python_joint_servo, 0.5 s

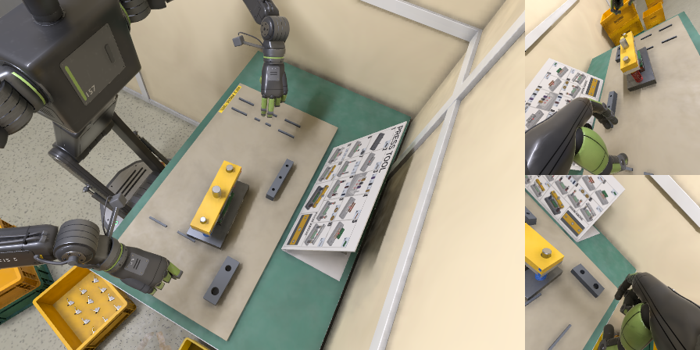R joints 110 76 -115 113 73 -50 32, 480 -331 182, 0 0 -100, 98 21 0, 26, tips 16 19 107, 17 75 108, 6 44 74, -10 40 66, -21 39 59. L joints 97 66 -102 104 109 -51 -31, 471 243 174, 0 0 -100, -50 87 0, 48, tips 15 -15 124, 24 -78 126, 6 -79 125, -10 -40 66, -21 -39 60. Torso joints 479. Base. Camera 719 -380 972, -16 44 -88, 89 46 7
right.servo_j([1.921, 1.324, -2.002, 1.977, 1.281, -0.881, 0.560])
right.gripper.move(0.026)
right.move_thumb(0.016, 0.019, 0.107)
right.move_index(0.017, 0.075, 0.108)
right.move_middle(0.006, 0.044, 0.074)
right.move_ring(-0.010, 0.040, 0.066)
right.move_little(-0.021, 0.039, 0.059)
left.servo_j([1.695, 1.155, -1.781, 1.808, 1.910, -0.881, -0.533])
left.gripper.move(0.048)
left.move_thumb(0.015, -0.015, 0.124)
left.move_index(0.024, -0.078, 0.126)
left.move_middle(0.006, -0.079, 0.125)
left.move_ring(-0.010, -0.040, 0.066)
left.move_little(-0.021, -0.039, 0.060)
torso.move(0.479)
base.move(0.000, 0.000, 0.000)

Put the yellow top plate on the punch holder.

finish()
